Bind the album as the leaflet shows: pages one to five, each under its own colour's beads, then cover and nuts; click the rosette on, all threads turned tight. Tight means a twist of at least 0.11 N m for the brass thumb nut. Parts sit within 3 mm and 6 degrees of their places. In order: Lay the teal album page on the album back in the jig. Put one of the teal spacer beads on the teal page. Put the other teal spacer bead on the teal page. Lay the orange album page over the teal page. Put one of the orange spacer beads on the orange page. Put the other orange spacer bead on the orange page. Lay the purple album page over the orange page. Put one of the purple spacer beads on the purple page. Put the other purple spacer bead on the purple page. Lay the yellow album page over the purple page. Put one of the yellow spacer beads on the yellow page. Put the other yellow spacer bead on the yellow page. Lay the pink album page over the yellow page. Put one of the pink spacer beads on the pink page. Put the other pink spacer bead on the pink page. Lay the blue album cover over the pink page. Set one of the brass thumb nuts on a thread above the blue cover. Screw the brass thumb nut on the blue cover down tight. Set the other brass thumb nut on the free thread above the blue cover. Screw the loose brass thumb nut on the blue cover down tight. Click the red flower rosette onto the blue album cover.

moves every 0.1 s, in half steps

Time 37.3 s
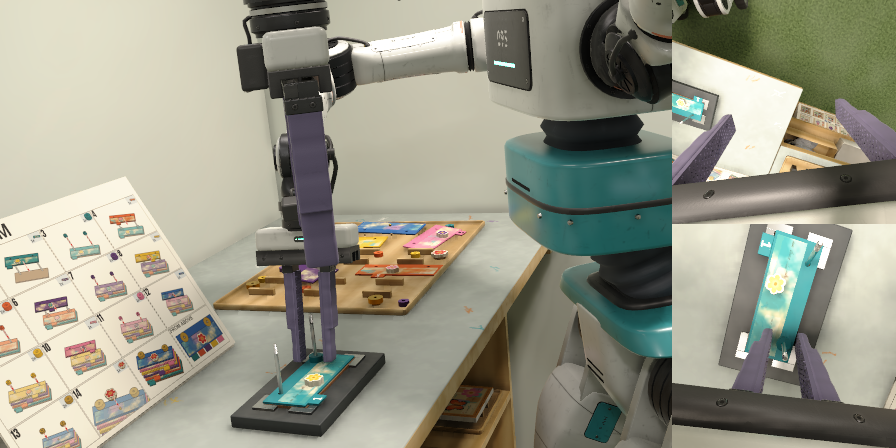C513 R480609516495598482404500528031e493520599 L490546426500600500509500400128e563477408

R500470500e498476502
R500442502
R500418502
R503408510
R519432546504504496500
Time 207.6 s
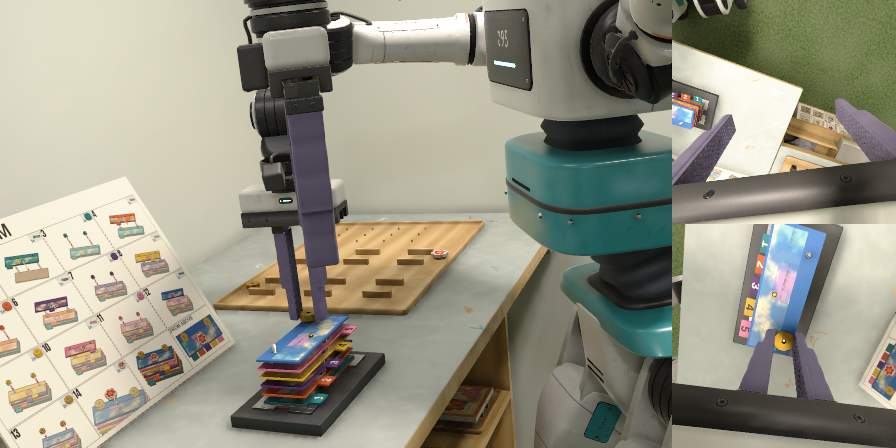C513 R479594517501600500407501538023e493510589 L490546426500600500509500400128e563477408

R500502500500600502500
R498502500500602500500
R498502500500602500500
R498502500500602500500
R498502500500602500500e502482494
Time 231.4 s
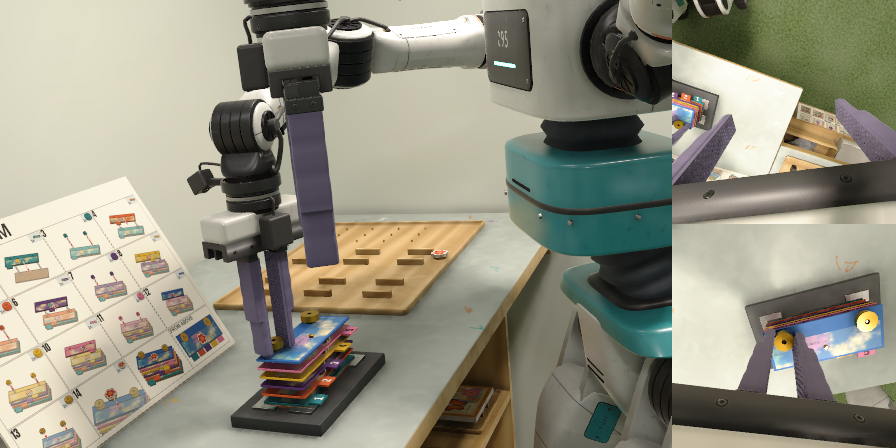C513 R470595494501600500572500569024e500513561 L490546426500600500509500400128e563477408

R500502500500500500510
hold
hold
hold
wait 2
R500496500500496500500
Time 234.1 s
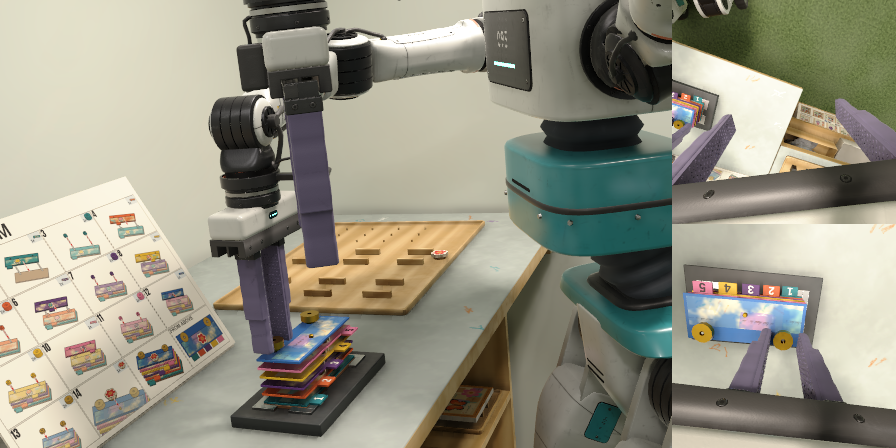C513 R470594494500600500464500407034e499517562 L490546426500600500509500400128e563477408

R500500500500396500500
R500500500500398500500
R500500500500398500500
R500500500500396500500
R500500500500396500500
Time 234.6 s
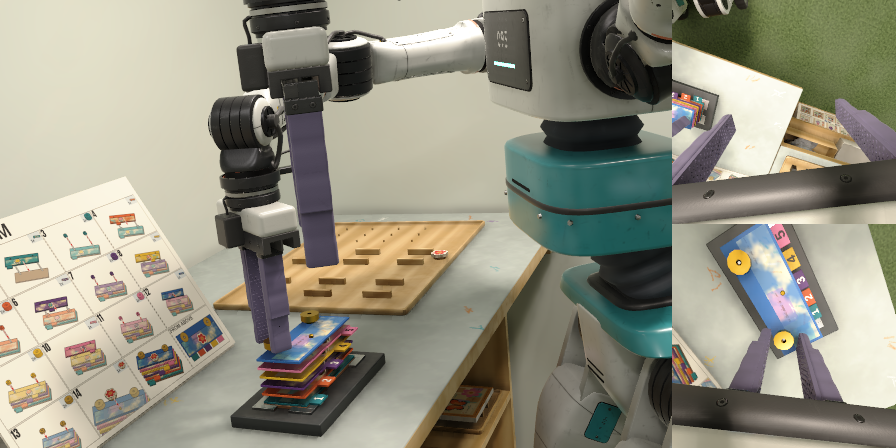C513 R470594494500600500558500418034e499518563 L490546426500600500509500400128e563477408

R500500500500420500500
R500500500500462500500
hold
hold
R500500500500510500485
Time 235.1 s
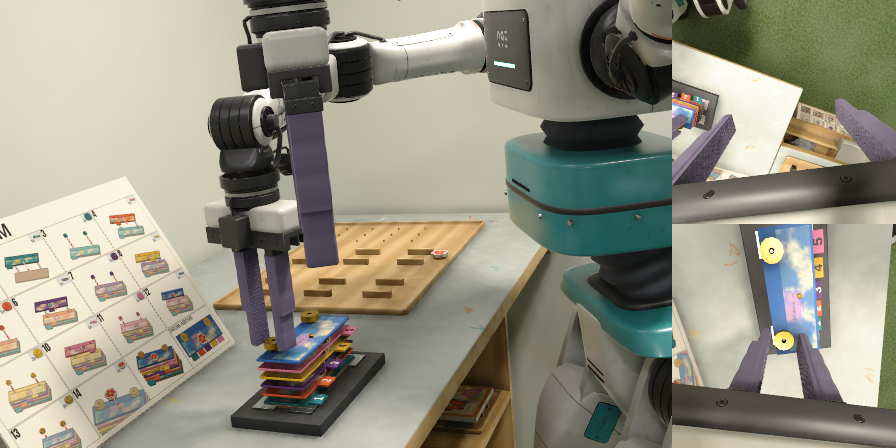C513 R470594494500600500577500436034e499518563 L490546426500600500509500400128e563477408

R500500500500524500500
R500500500500556500500
R500500502502590500500
R500502502500604500500
R500502500500606500500
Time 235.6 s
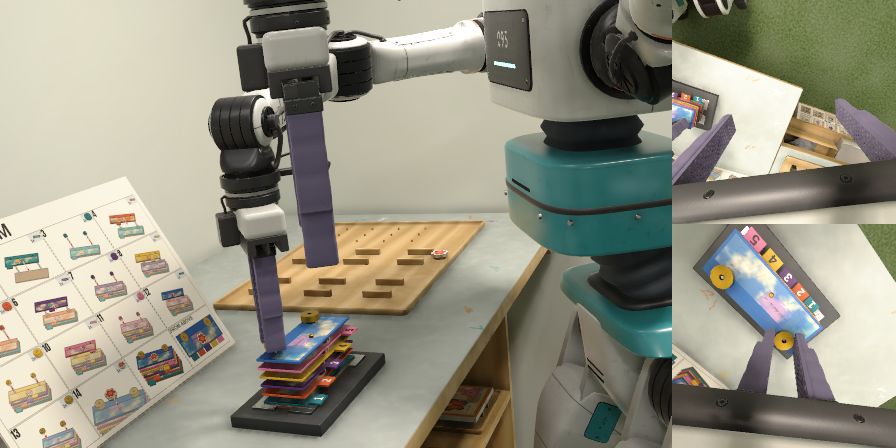C513 R469594494500600500517500401024e499518563 L490546426500600500509500400128e563477408

R500502500500606500500
R500502500500606500500
R500502500500606500500e500492498
R500502500500606500500
R500502500500606500500
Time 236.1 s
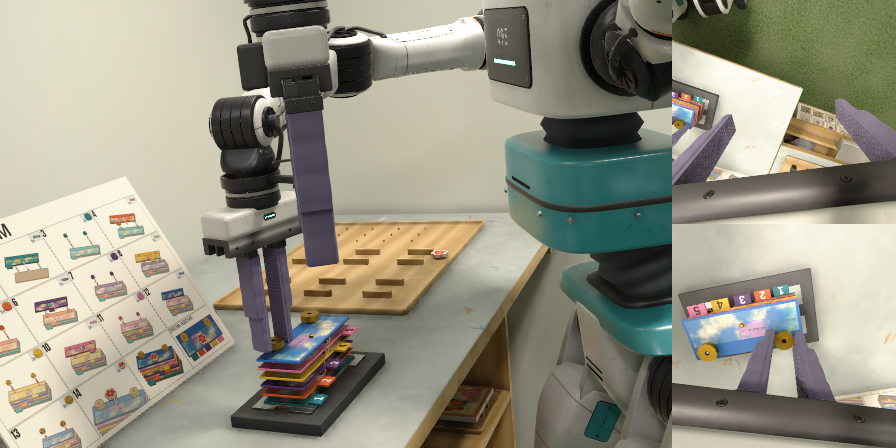C513 R470594494500600500425500433024e499516562 L490546426500600500509500400128e563476408

R500502500500608500500
R500502500500608500500
R500502500500606500500
R500502500500606500500
R500504500500606500500
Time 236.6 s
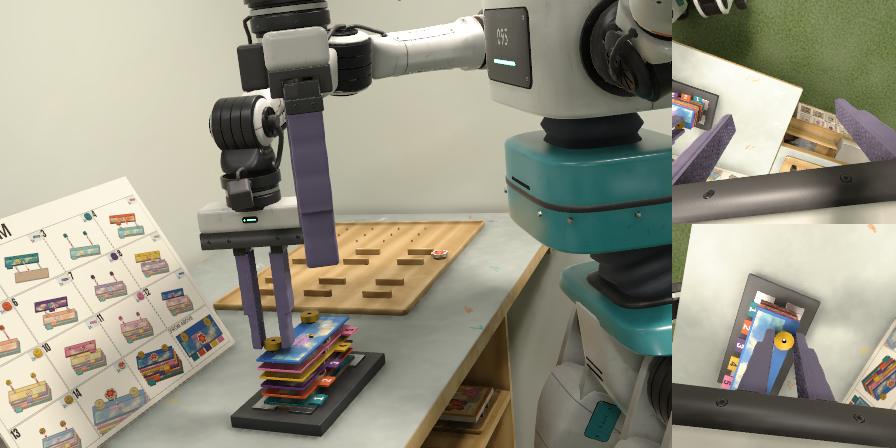C513 R470594494500600500404500528024e499516562 L490546426500600500509500400128e563477408

R500504500500606500500
R500504500500606500500
R500504500500606500500
R500504500500606500500e502488498
R500504500500606500500
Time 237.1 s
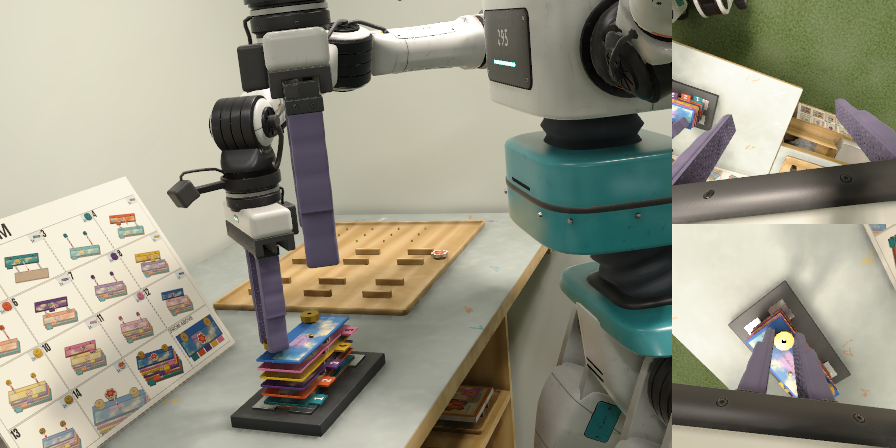C513 R470594494500600500473500596024e499514562 L490546426500600500509500400128e563477408

R500504500500608500500
R500504500500608500500
R500504500500606500500
R500504500500606500500
R500504500500606500500
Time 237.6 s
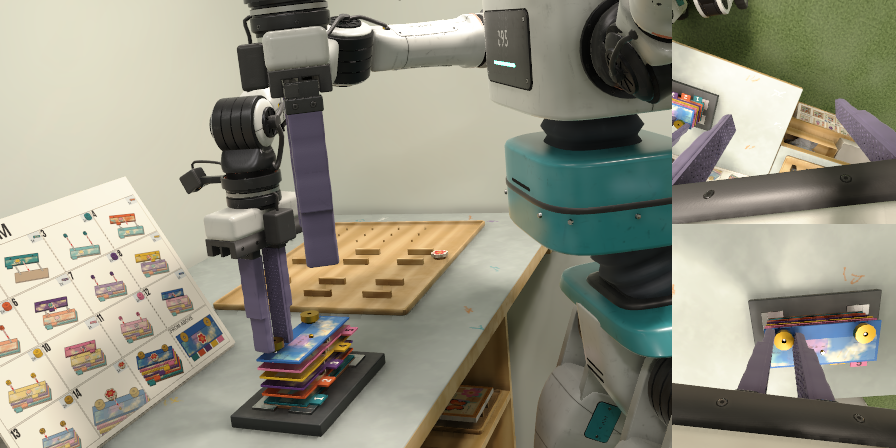C513 R470594494500600500568500574024e500512561 L490546426500600500509500400128e563477408

R500504500500606500500
R500504500500606500500
R500504500500606500500
R500504500500600498500
R500504500500562498500
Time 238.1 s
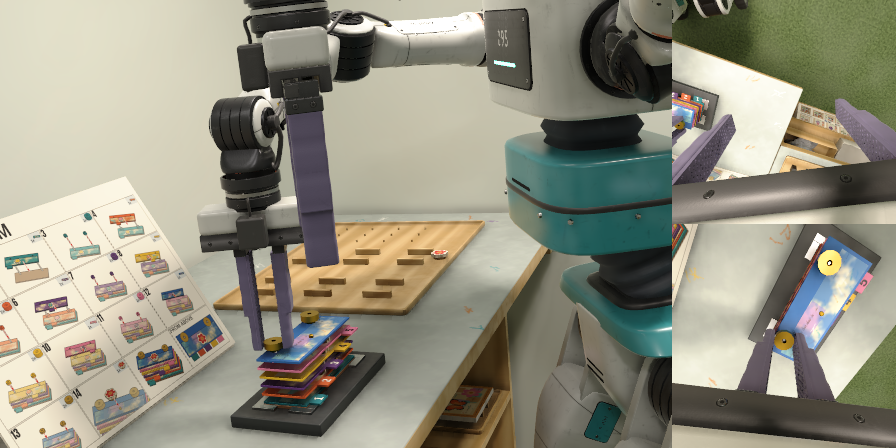C513 R470594494500600500599500488024e500511561 L490546426500600500509500400128e563477408

R500504500500522500500
hold
hold
R500502500500490500510
R500502500500476500509
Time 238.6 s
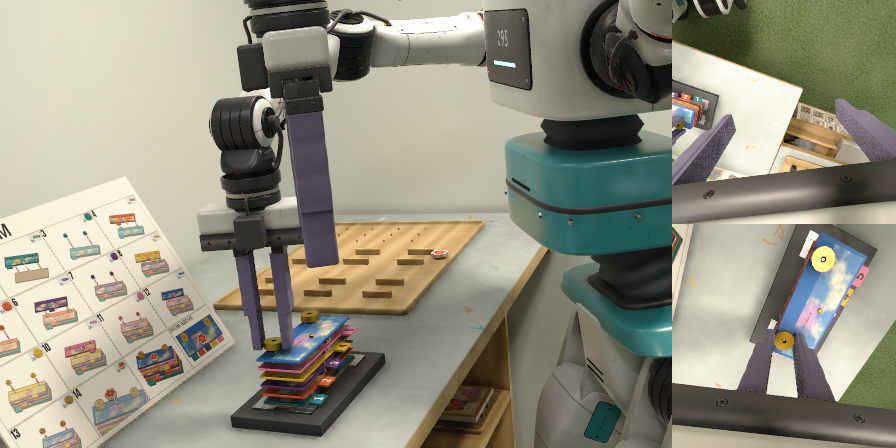C513 R470594494500600500599500489024e500510561 L490546426500600500509500400128e563477408

R500502500500444500500
R500502500500412500500
R500500500500398500500
R500500500500398500500
R500500500500398500500
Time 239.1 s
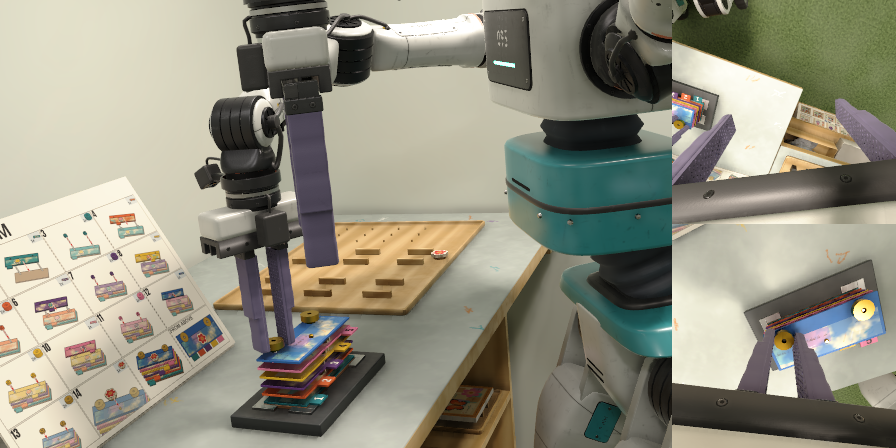C513 R470594494500600500575500566025e500512561 L490546426500600500509500400128e563477408

R498500500500398500500
R498500500500398500500
R500500500500398500500
R500500500500398500500
R500500500500398500500
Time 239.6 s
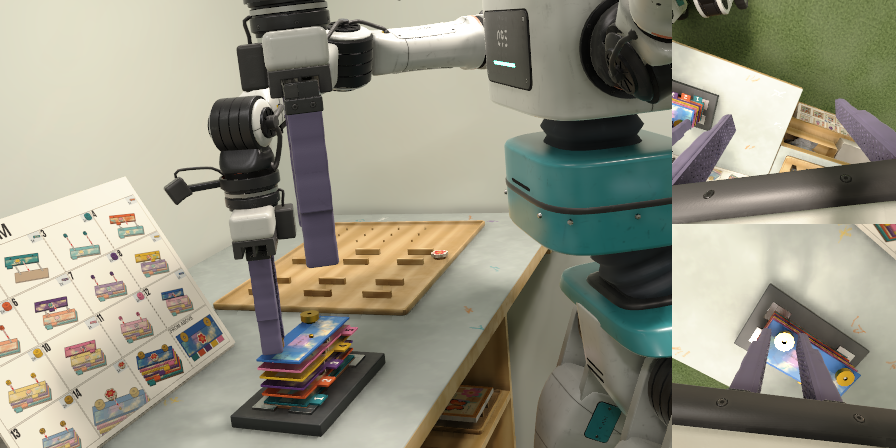C513 R469594494500600500488500599033e500514561 L490546426500600500509500400128e563477408

R500500500500400500500
R500500500500400500500
R500500500500398500500
R500500500498398500500
R500500500498398500500
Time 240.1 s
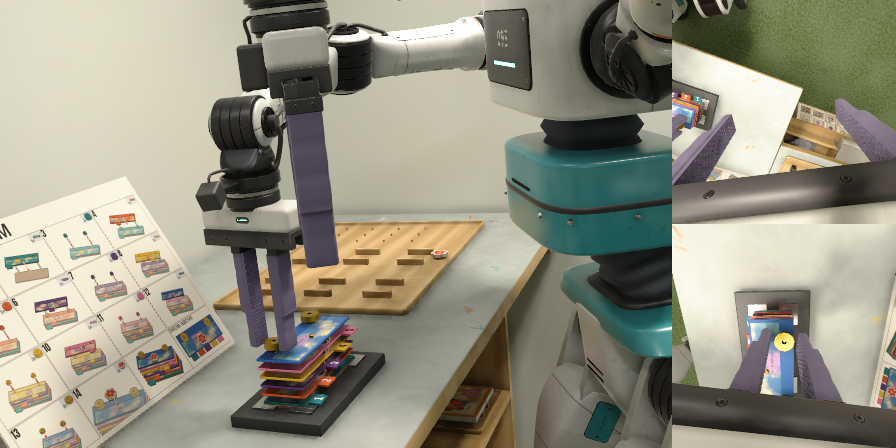C513 R470594494500600500411500547033e499515562 L490546426500600500509500400128e563477408

R500500502500398500500
R500500500500398500500
R500500498500400500500
R500500500500400500500
R500500500500398500500
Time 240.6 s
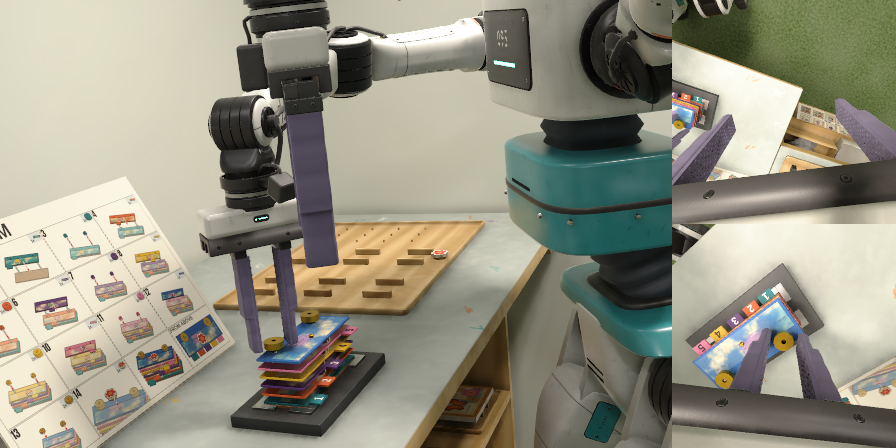C513 R470594494500600500411500454033e499516562 L490546426500600500509500400128e563477408

R500500500500398500500
R500500500500398500500
R500500500500398500500
R500500500500398500500
R500500500500398500500
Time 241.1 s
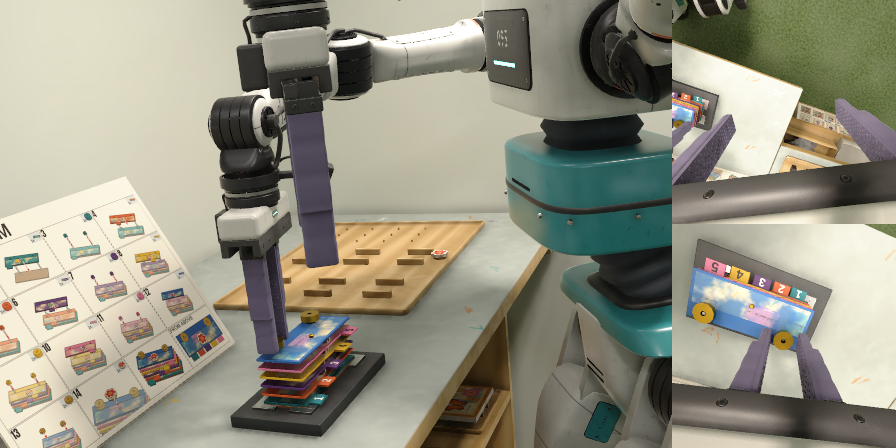C513 R470594494500600500488500401033e499517562 L490546426500600500509500400128e563477408

R500502500500406500500
R500502500500442500500
hold
hold
R500498500500500500500
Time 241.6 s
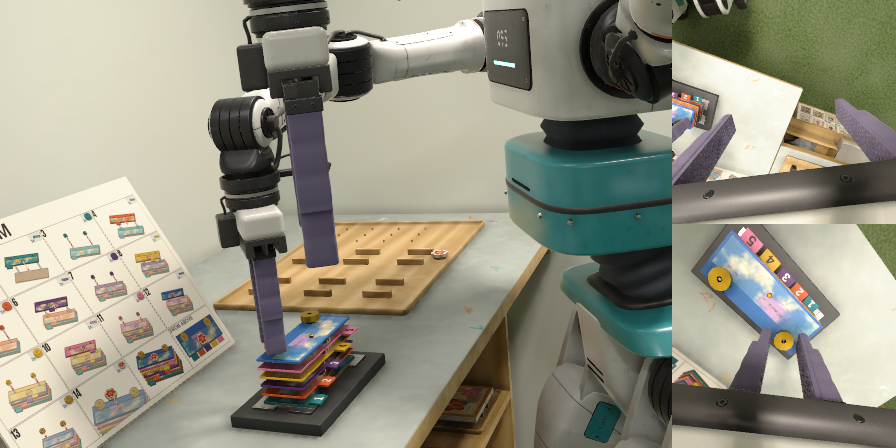C513 R469594494500600500523500403033e499518562 L490546426500600500509500400128e563477408

hold
R500500500500502500485
R500500500500510500500
R500500500500522500500
R500500500500554500500
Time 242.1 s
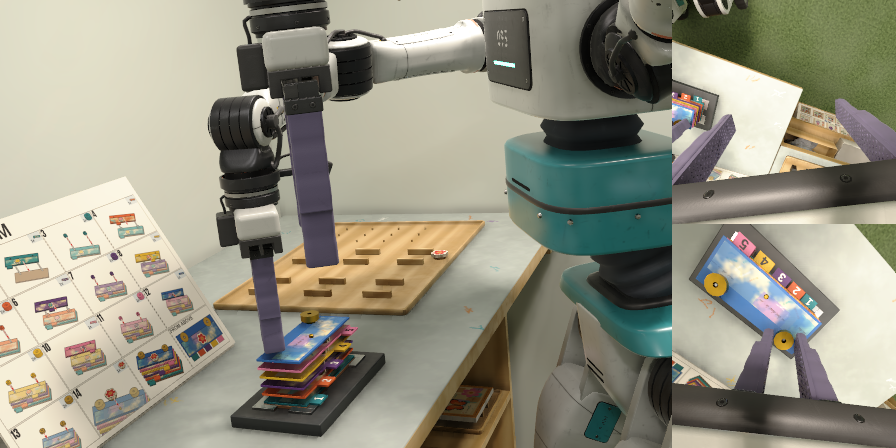C513 R469594494500600500510500401024e499518562 L490546426500600500509500400128e563477408

R500502502500584500500
R500502500500598500500
R500502500500602500500
R500504500500602500500
R500504500500602500500
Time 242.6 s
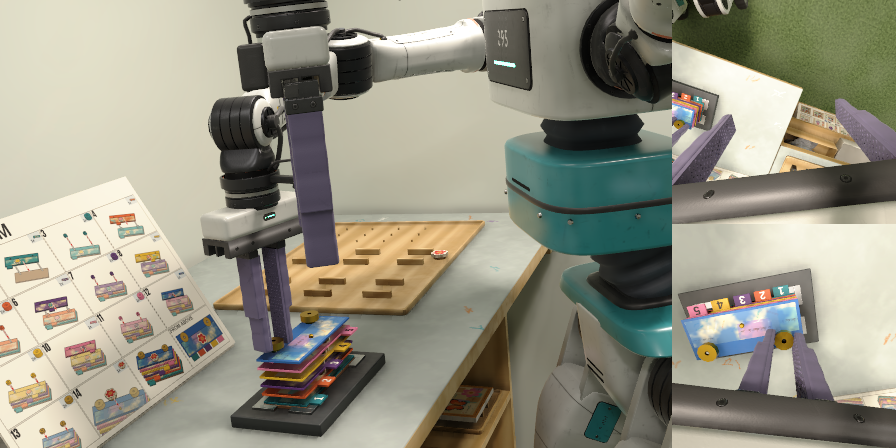C513 R470594494500600500426500433023e499517563 L490546426500600500509500400128e563477408

R500504500500602500500
R500504500500602500500
R500504500500600500500e500490498 Le500502500
R500504500500600500500
R502504500500602500500
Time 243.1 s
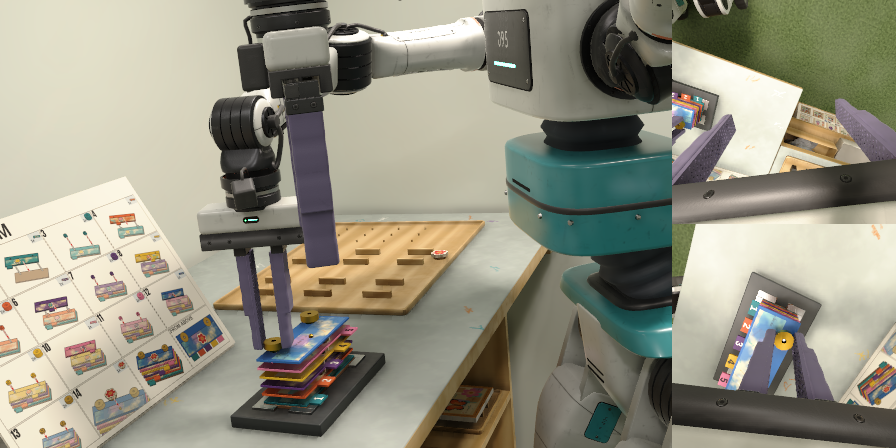C513 R470594494500600500403500522023e499515562 L490546426500600500509500400128e563477408

R502504500500602500500
R500504500500602500500
R500502500500602500500
R500502500500602500500
R500502500500600500500
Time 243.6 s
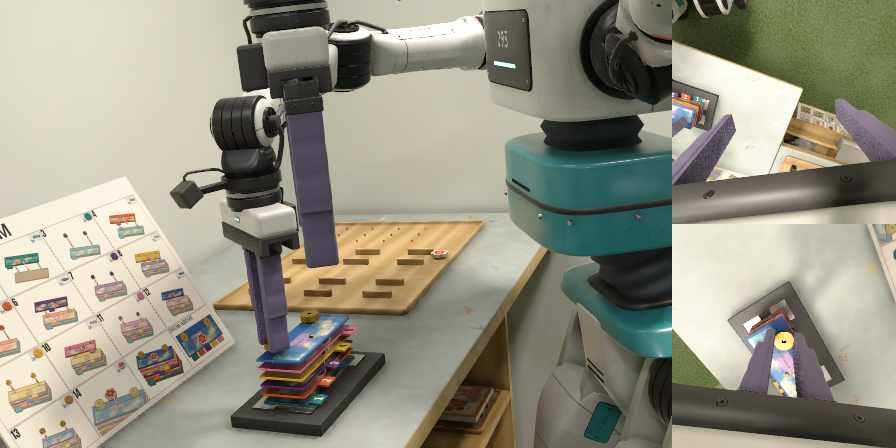C513 R470594494500600500463500593023e499514562 L490546426500600500509500400128e563477408

R500502500500600500500
R500502500500602500500
R500502500500602500500
R500502500500602500500
R500502500500602500500
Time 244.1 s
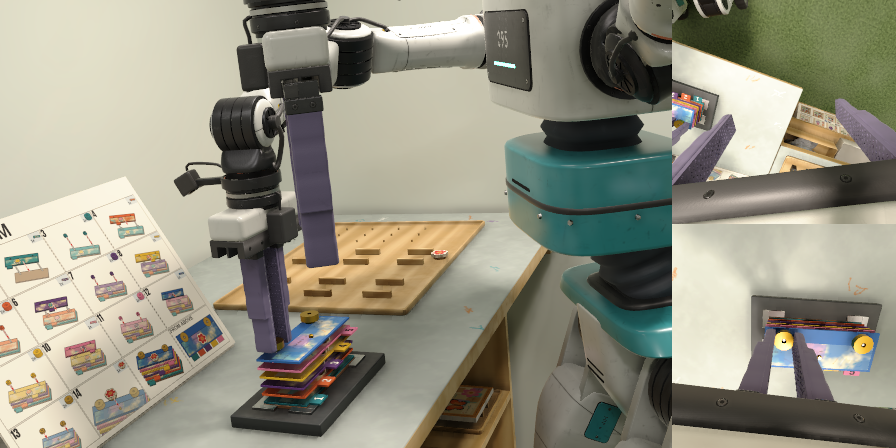C513 R470594494500600500556500583023e500513561 L490546426500600500509500400128e563477408

R500502500500602500500
R500502500500602500500
R500502500500600500500
R500502500500600500500
R500502500500594500500
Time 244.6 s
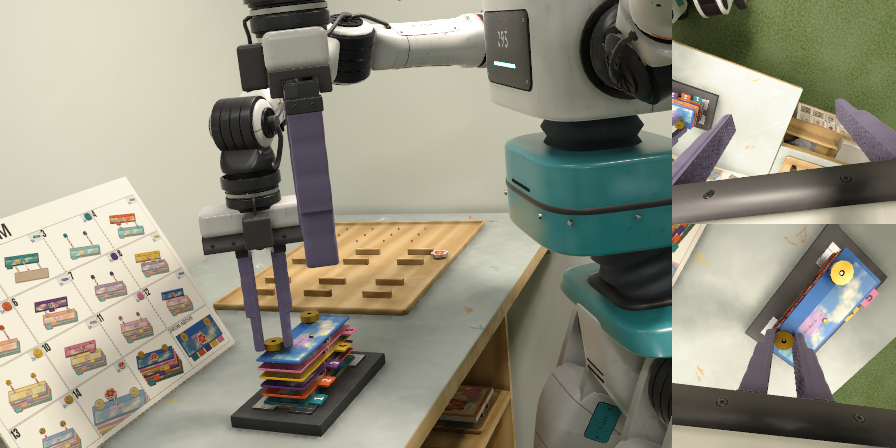C513 R470594494500600500600500503023e500512561 L490546426500600500509500400128e563477408

R500502500500560500500
hold
hold
hold
R500502500500490500510
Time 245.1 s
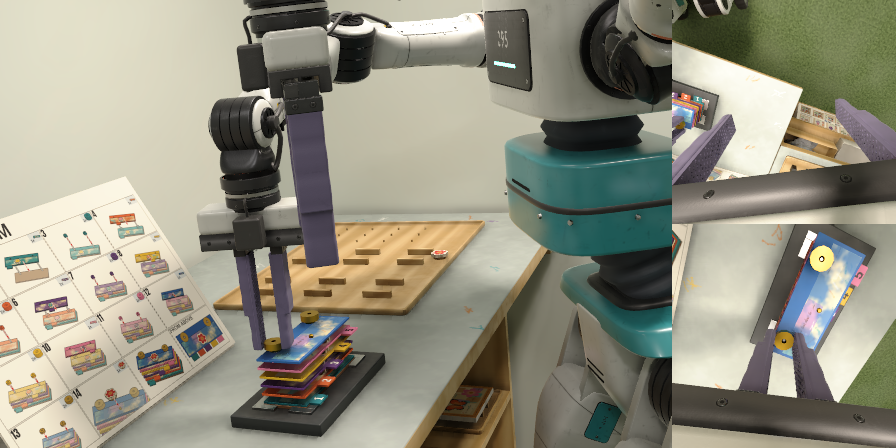C513 R470594494500600500599500486023e500511561 L490546426500600500509500400128e563477408

R500502500500476500500
R500500500500442500500
R500500500500408500500
R500500500500392500500
R500498500500390500500
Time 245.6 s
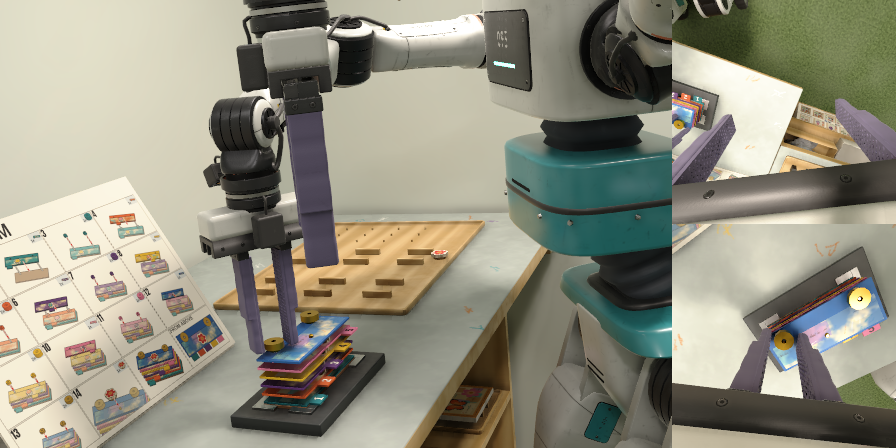C513 R470594494500600500583500555033e500512561 L490546426500600500509500400128e563477408

R500498500500390500500
R498498500500390500500
R498500500500392500500
R500500500498392500500
R500500500498390500500
